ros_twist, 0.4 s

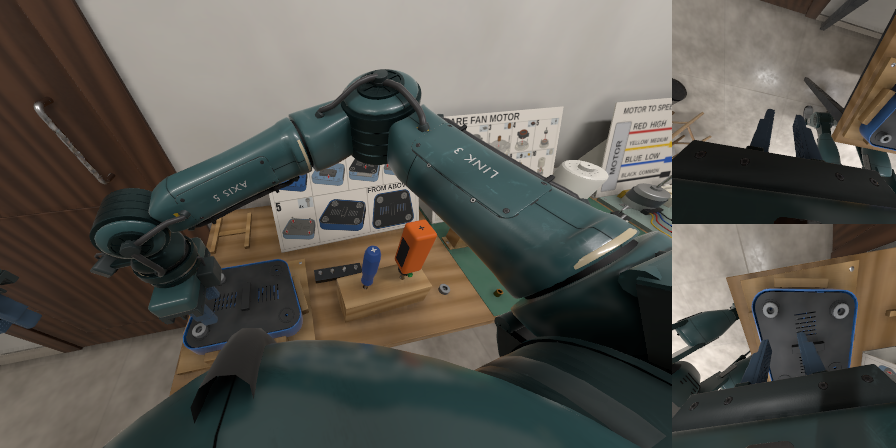R 342 126 116, 0 1 -100, 100 -5 0, 37. L 399 403 145, 0 1 -100, -12 -99 -1, 27. Base. Head -19 46. Camera 105 -27 501, 66 -23 -72, -33 -94 0

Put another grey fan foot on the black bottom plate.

right_twist: {linear: {x: 0.059, y: -0.230, z: -0.022}, angular: {x: -0.01, y: 0.02, z: 0.00}}
right_gripper: {position: 0.037}
left_twist: {linear: {x: 0.000, y: 0.000, z: 0.000}, angular: {x: 0.00, y: 0.00, z: 0.00}}
left_gripper: {position: 0.027}
cmd_vel: {linear: {x: 0.000, y: 0.000}, angular: {z: 0.000}}
head: {pan: 0.00, tilt: 0.00}
